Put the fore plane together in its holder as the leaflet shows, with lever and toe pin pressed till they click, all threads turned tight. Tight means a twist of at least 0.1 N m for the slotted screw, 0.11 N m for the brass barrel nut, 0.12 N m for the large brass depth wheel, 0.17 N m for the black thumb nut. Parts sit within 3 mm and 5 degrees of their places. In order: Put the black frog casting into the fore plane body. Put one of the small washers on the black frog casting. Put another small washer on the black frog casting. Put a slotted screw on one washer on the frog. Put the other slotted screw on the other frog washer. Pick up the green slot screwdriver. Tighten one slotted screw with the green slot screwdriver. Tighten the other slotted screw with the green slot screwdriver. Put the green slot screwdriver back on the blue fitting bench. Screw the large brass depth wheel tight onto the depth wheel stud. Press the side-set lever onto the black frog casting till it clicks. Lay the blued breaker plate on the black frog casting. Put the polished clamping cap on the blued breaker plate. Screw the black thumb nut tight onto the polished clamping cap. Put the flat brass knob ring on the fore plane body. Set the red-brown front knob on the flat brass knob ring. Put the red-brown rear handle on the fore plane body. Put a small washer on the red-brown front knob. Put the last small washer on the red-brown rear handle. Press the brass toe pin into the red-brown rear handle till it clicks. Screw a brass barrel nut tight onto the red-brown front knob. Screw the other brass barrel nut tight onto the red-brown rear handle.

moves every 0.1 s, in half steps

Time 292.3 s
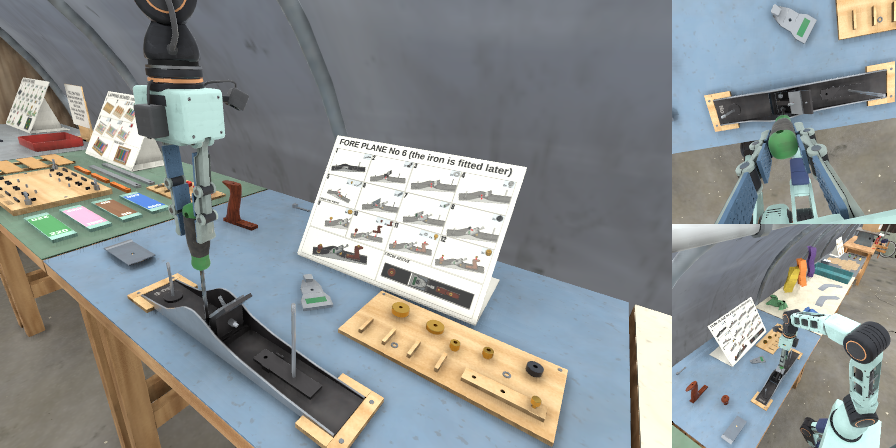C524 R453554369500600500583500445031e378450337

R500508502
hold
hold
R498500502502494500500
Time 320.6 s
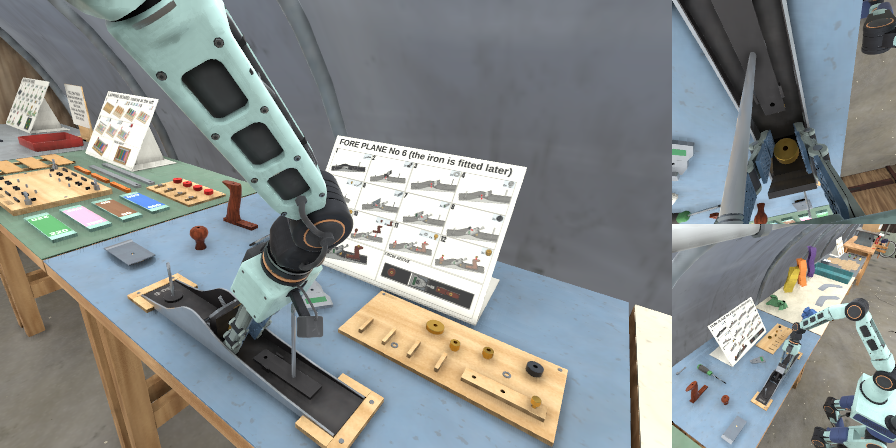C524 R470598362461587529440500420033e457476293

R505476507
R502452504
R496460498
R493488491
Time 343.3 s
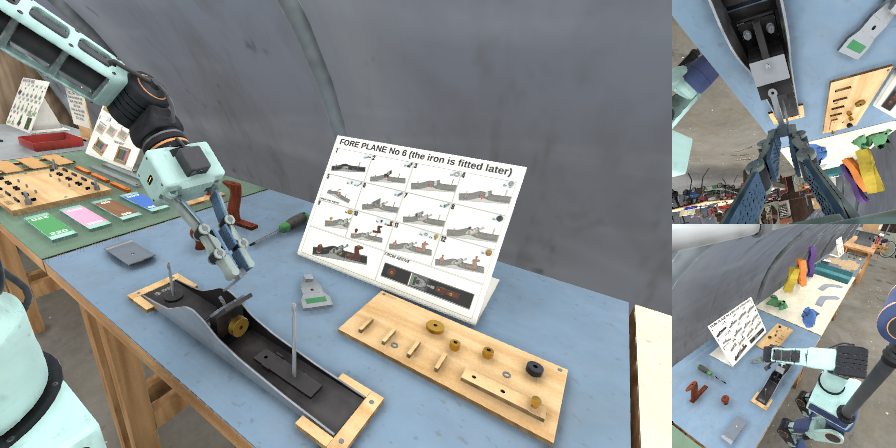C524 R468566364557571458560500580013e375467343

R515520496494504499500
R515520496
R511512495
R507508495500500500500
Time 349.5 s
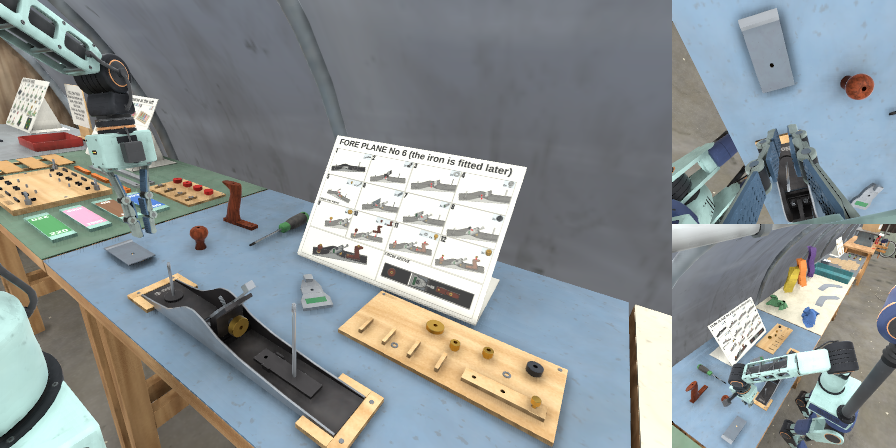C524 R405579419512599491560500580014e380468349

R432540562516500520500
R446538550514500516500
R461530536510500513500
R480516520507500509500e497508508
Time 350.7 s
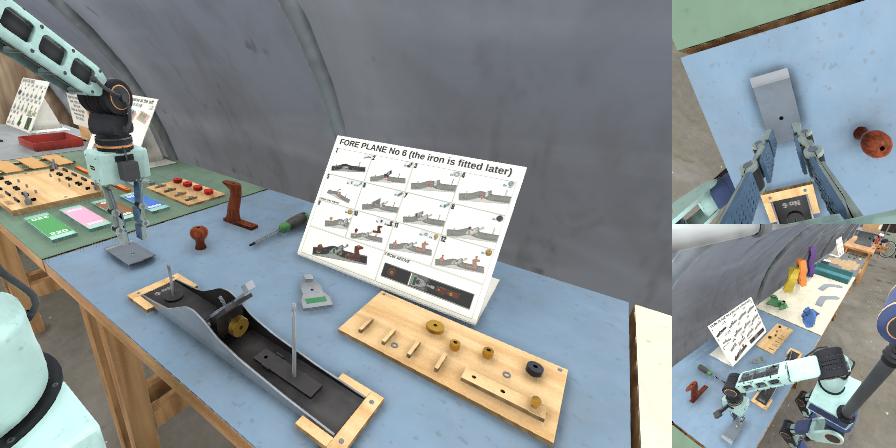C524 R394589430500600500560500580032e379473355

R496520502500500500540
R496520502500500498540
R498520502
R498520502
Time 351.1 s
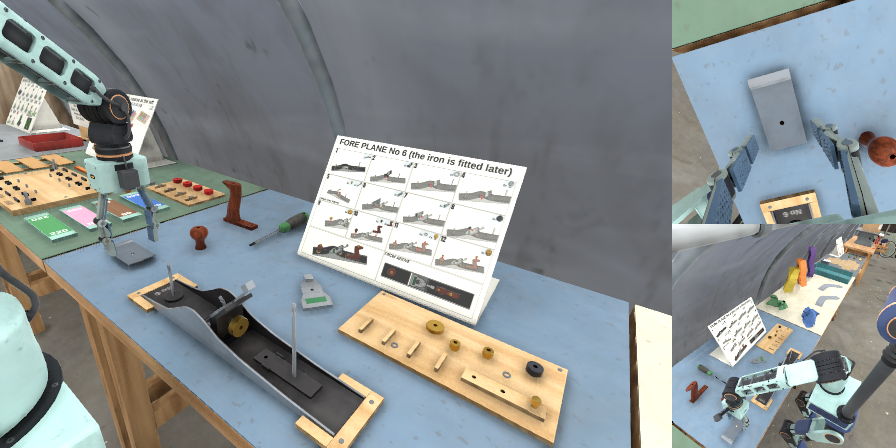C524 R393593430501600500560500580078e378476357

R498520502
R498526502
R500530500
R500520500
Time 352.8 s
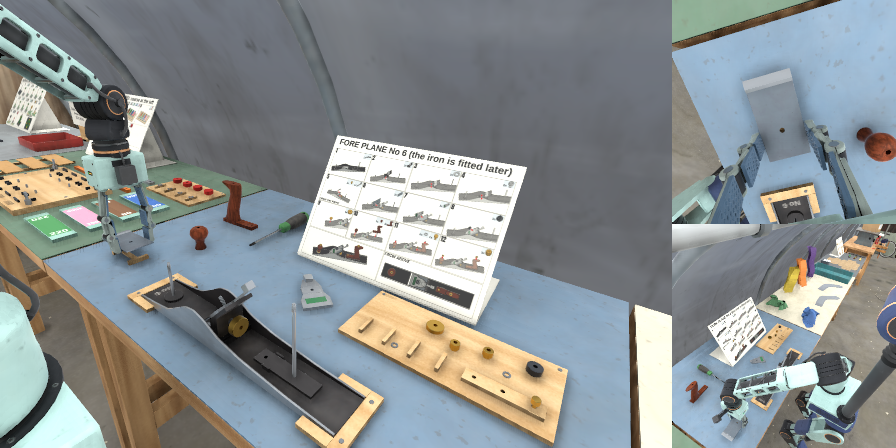C524 R393591429504600497559500581059e376477356

R548428469484500480500
R573448458491500489500e510474481
R586462454493500493500
R589468448493500491500
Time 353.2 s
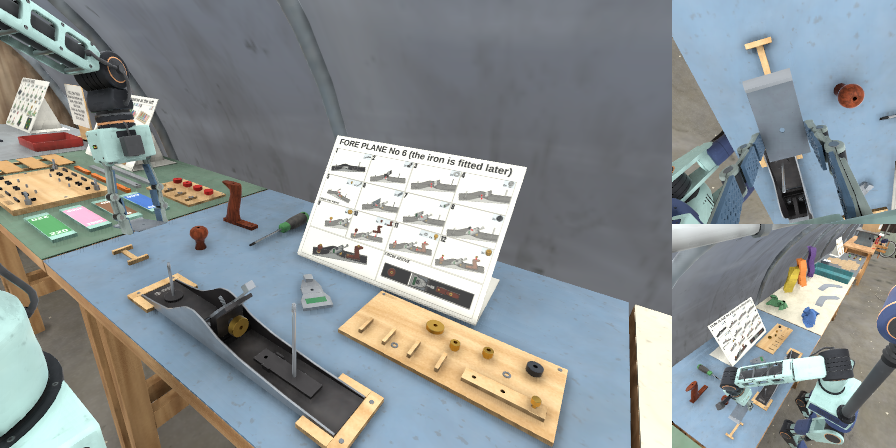C524 R408576421518598487559500580059e377472352

R585472444491500489500
R580474439490500487500
R579476431488500482500
R573480426484500480500
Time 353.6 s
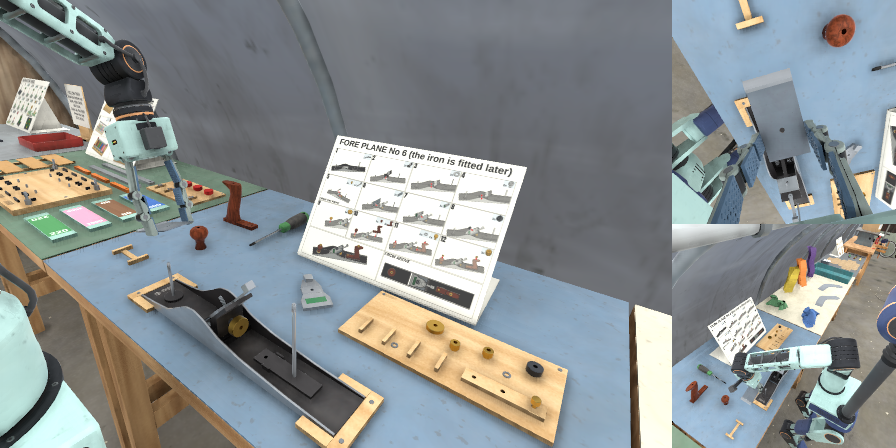C524 R426570408527594481559500580059e381466346

R574482422483500478500
R572484422483500478500
R570484420483500478500e482504486
R568484420483500478500
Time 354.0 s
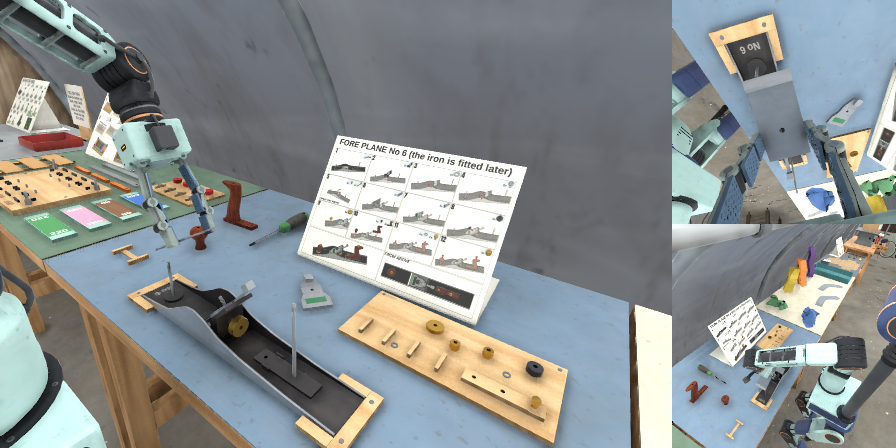C524 R443566390542586469559500580059e379464342

R568484422483500478500
R568484423483500478500
R556486436484500480500
R537488456490500485500
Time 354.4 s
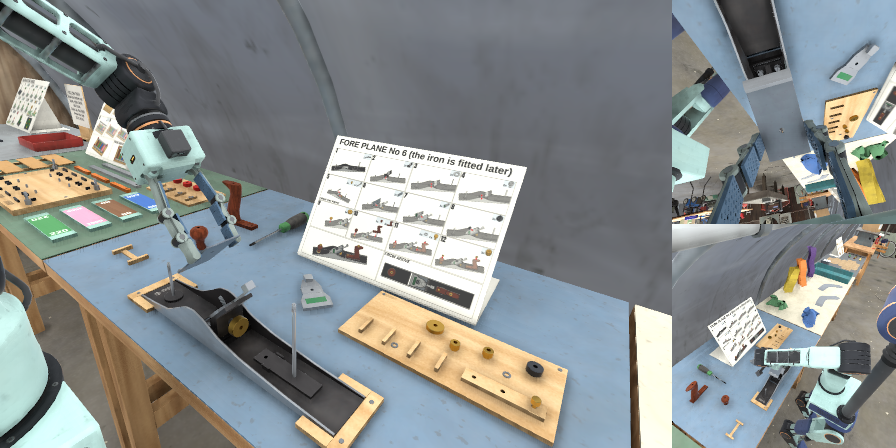C524 R456563376553575461560500580059e376466340

R521494476
hold
R500500500
hold
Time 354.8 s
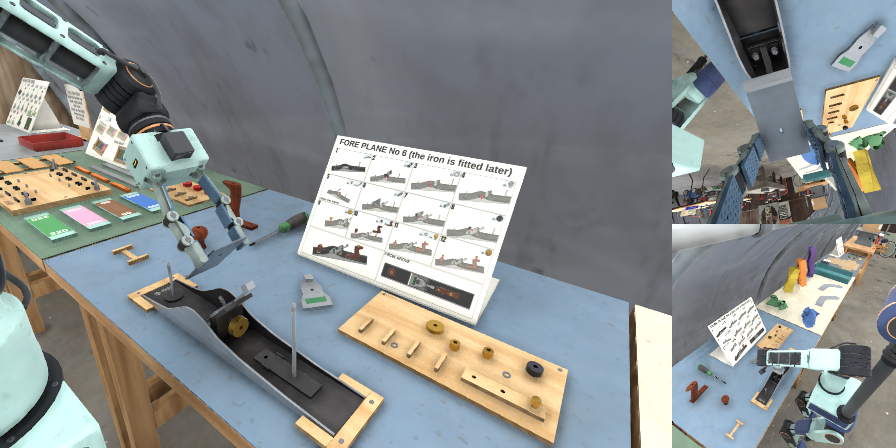C524 R460562371557571458559500580059e375466340

R498502500
R496522502
R493542505
R493550507
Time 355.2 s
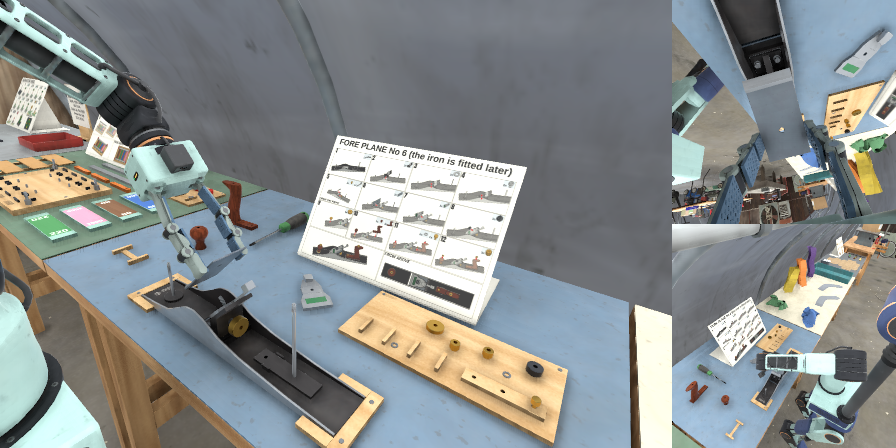C524 R459569372557571458560500580059e373469343

R491552507
R489552507
R491548507502500500500
R498538504
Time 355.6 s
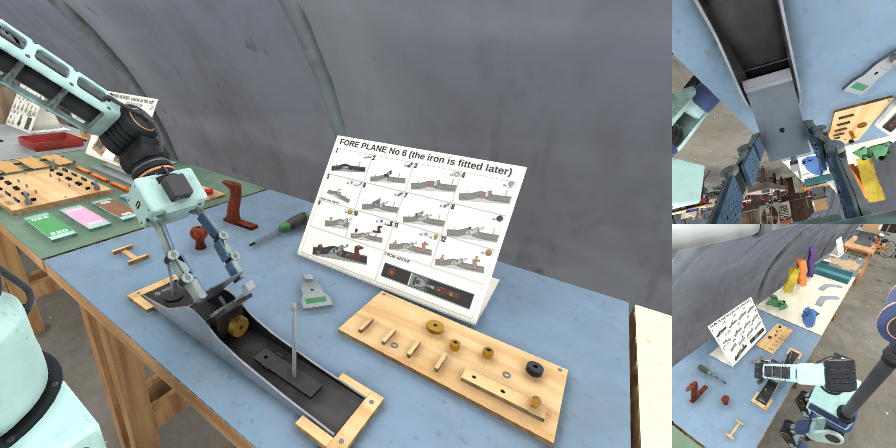C524 R457580373557571458560500580059e370476350

R504524498
R505514495502500502500
R505508495
R504504497
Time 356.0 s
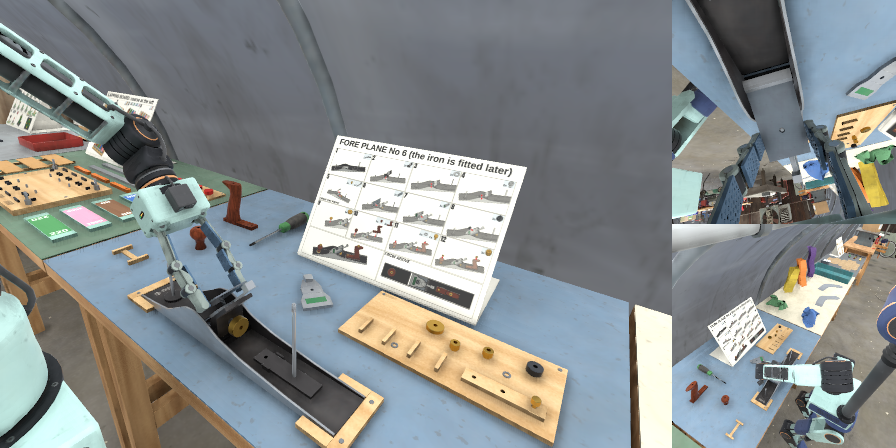C524 R458583372556572459560500580059e371477352

hold
hold
R504504497
R509510493
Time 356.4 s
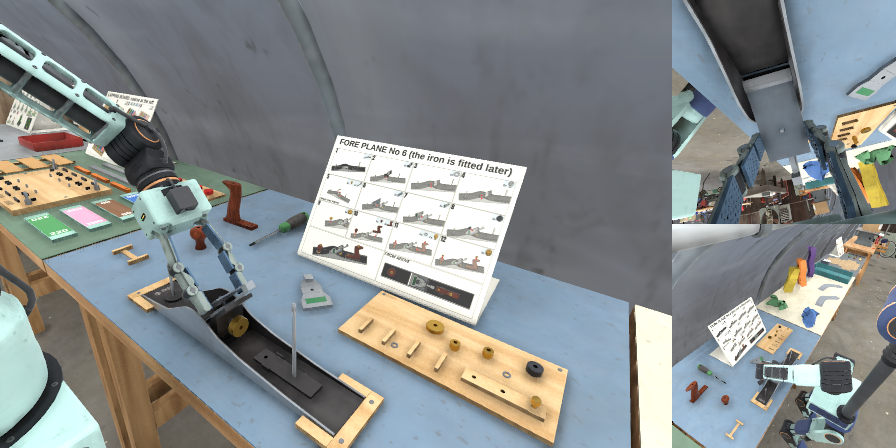C524 R459584372556572459560500580059e371478353

R509510491
R507506495
hold
hold
hold
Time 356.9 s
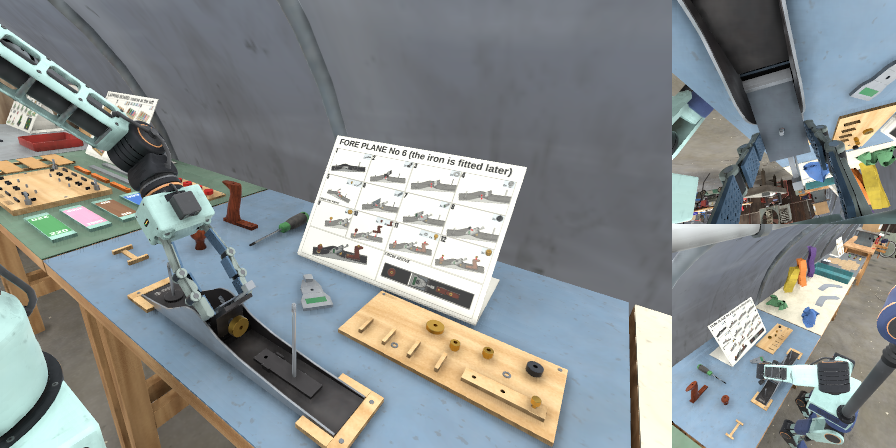C524 R460585371556572458560500580059e371478354

R500500498500500500513
hold
hold
hold
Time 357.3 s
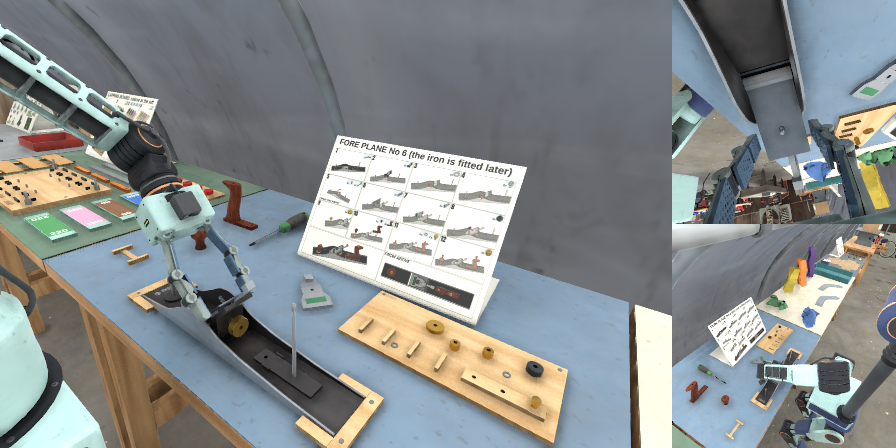C524 R460585371556572458560500580072e371478354

hold
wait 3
R490480513502502500500
R485458526506504503500
R508442535517510508500
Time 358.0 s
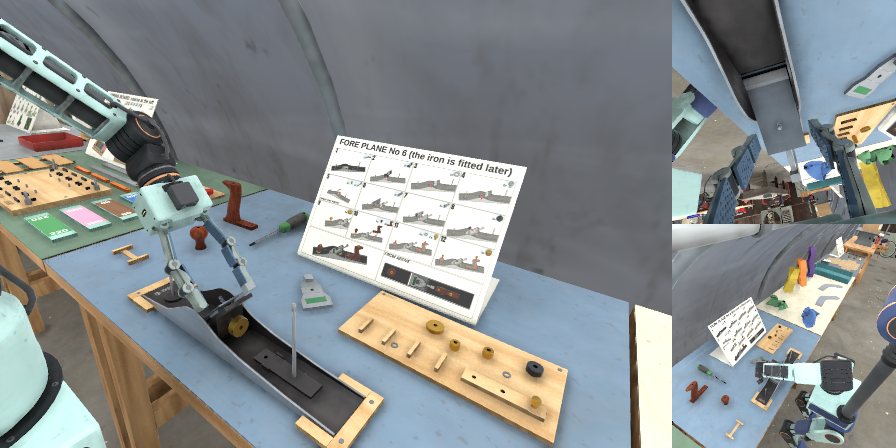C524 R458582373555572459560499580072e372476351

R537438541527518513500
R559448547534524518500
R568464554538528521500
R574482557540534523500
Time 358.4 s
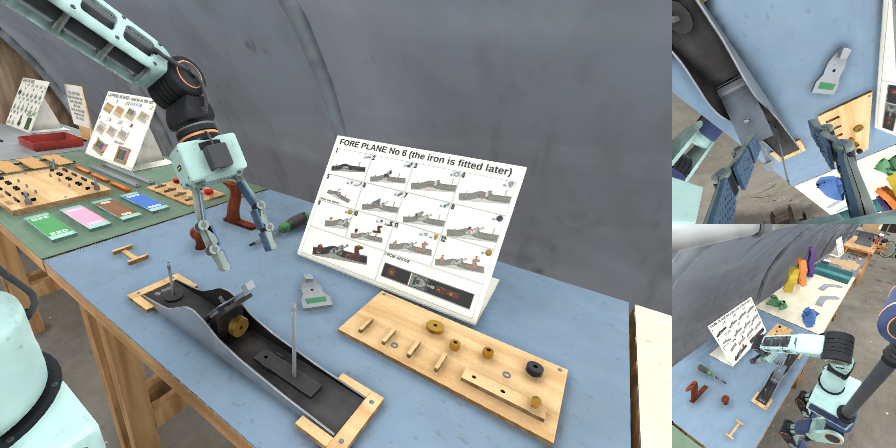C524 R469569384538588471574490566072e389464350

R576500557539534525500
R575520559537534527500
R568540554531532526500
R555560545526526521500
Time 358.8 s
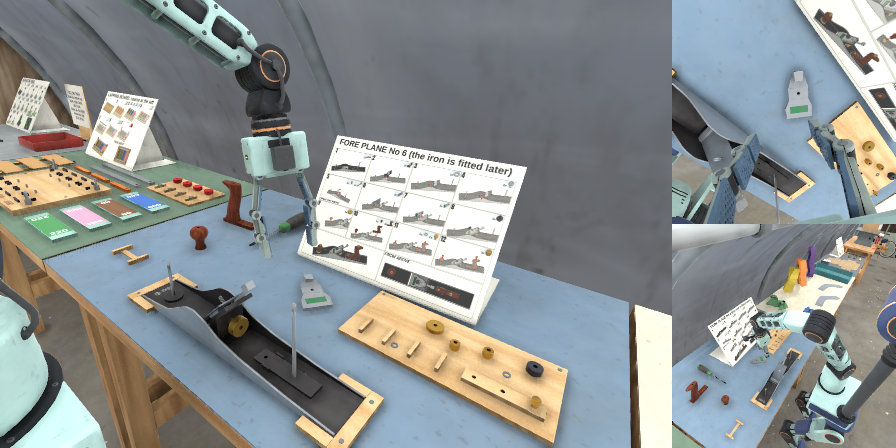C524 R485573396513598488591493541072e412463359

R546572536522522519500
R533562526516516514500
R522548519511512509500
R509528511505506505500
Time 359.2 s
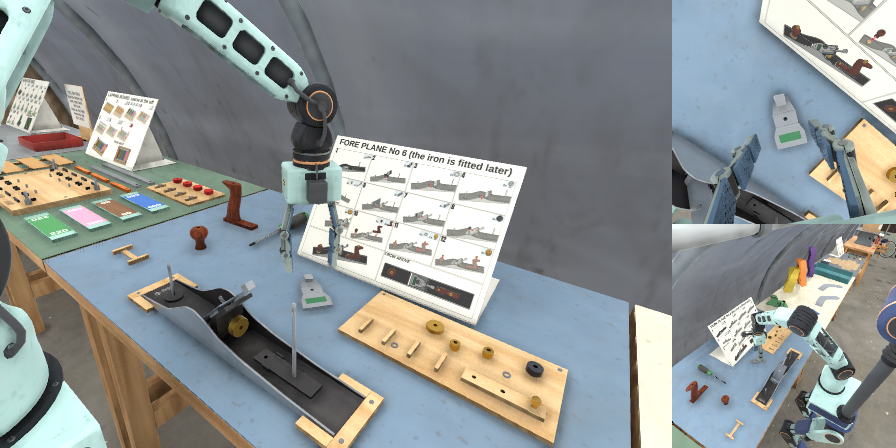C524 R493586402501600499596500528072e426470368

hold
hold
hold
hold
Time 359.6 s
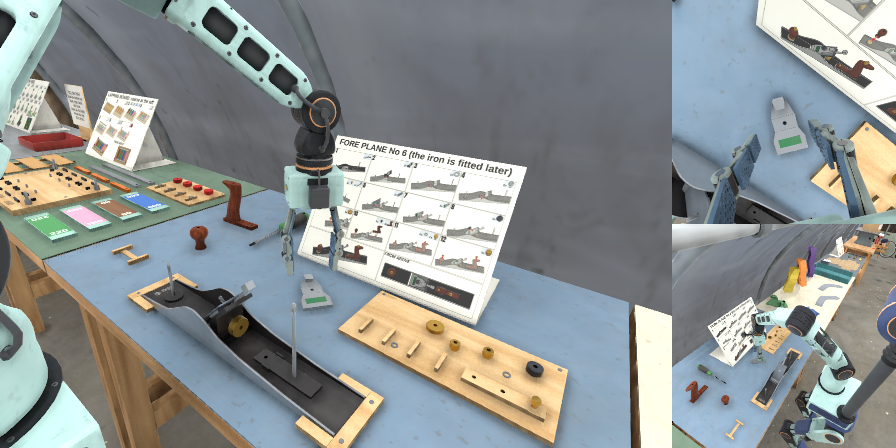C524 R493587403500600500596500528072e427470368

hold
R500530502500500500486
R502556504
R503560504500498500500
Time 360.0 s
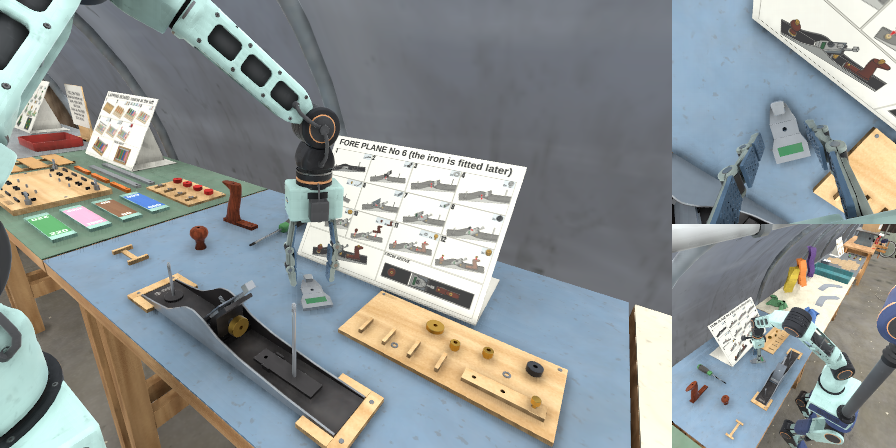C524 R493594403500600499596500528061e429473371

R502546502
R500524500
R500508500
hold
hold
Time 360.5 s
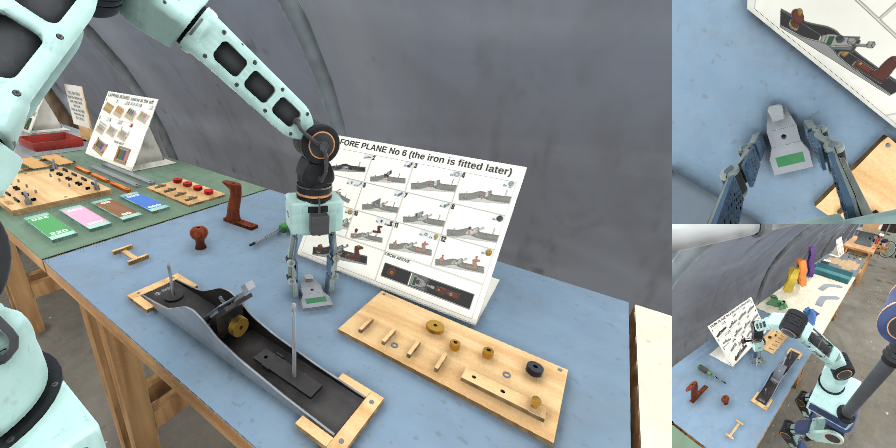C524 R494600404500600500596500529058e431476373

R500500500502500500460
R500500500500500500460
R500500500500500500460
R500500502500500500460
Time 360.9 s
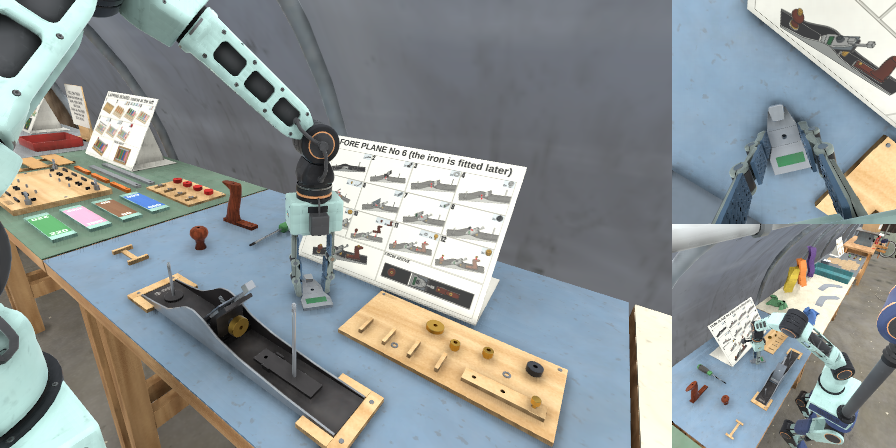C524 R494600404500600500596500529042e431476373

R500500500500500500490
R500500500500500500490
R496486498500492498490
R491462495498478496500
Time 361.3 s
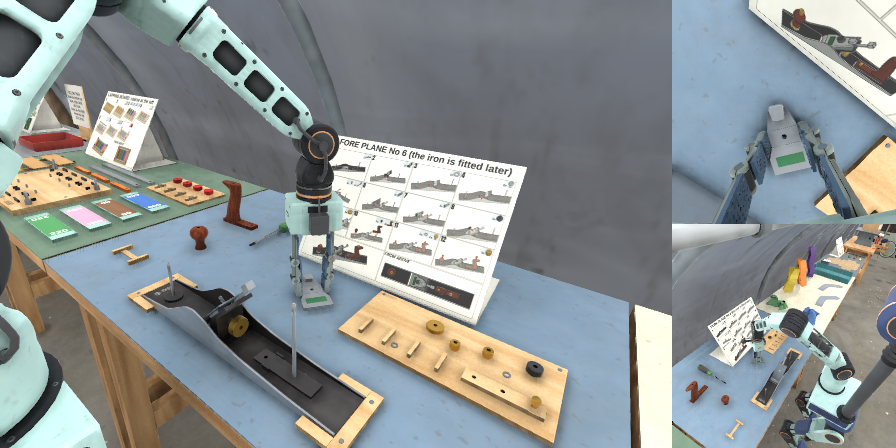C524 R493600404500600500596500529042e430475372

R483442492493458493500
R471436487489436493500
R466440484485424492500
R466442482483420492500e459464457
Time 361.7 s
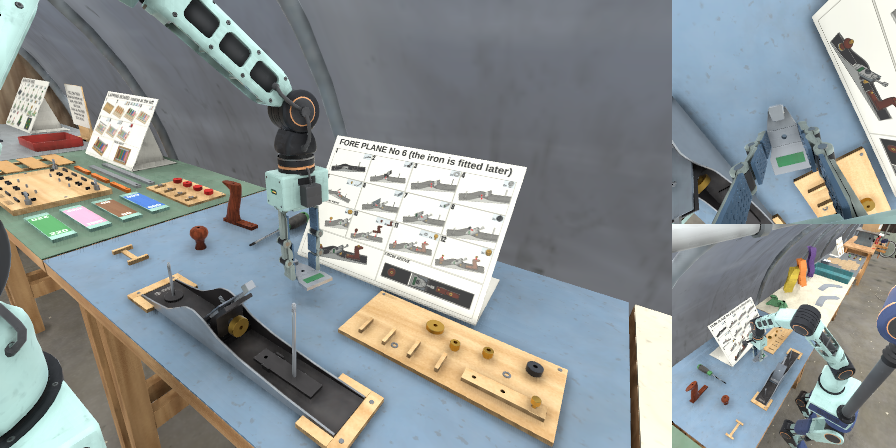C524 R488586401508600495573498569042e423466364

R466450482481418494500
R464458482478418495500
R464470482476420497500
R464480482474422499500
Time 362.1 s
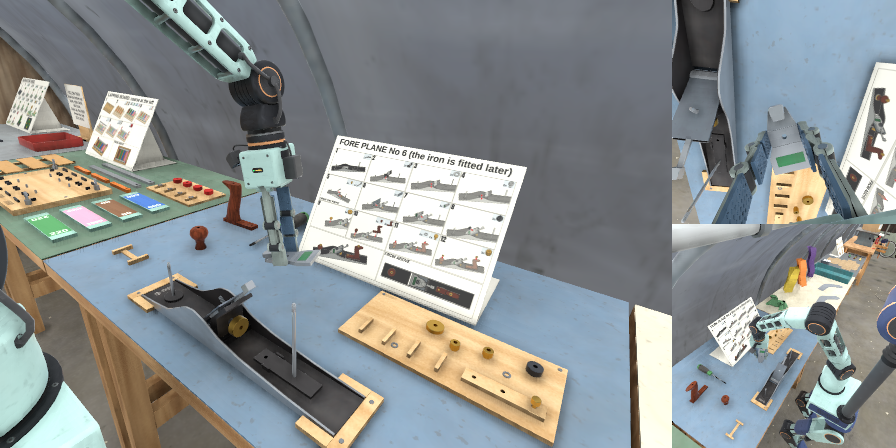C524 R480577397518598487519509598042e416459354

R466488482472422499500
R466494482472422501500
R466498482469424502500
R466498482467424504500
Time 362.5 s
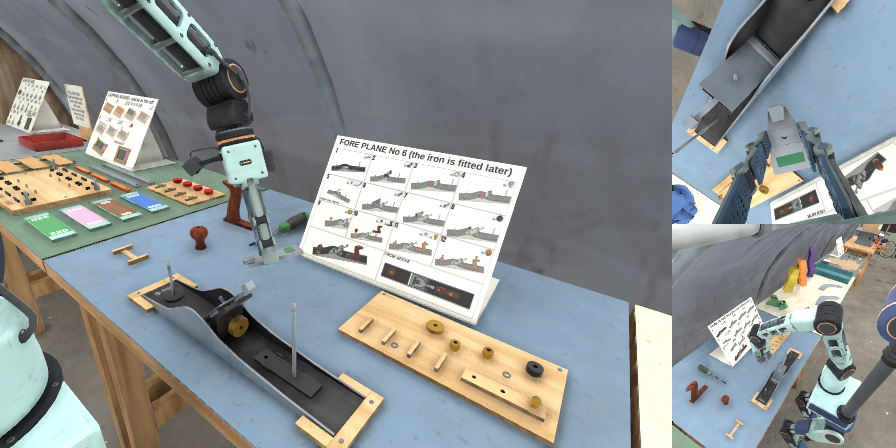C524 R473576393528594480462530587042e413457349

R464500482463426506500
R466500482463428508500
R466500482461428509500e484502500
R466500482461430509500
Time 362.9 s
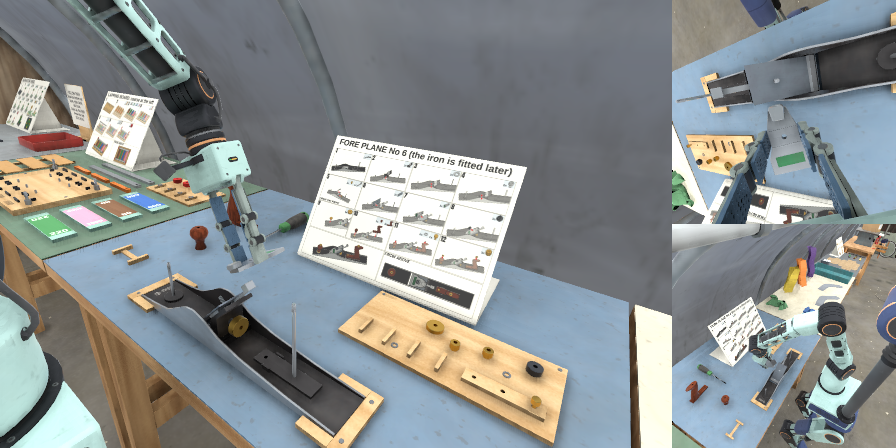C524 R465576389537588472421546541042e411456348

R464502482458432511500
R466504482456432513500
R468508482456434515500
R466510482454434517500
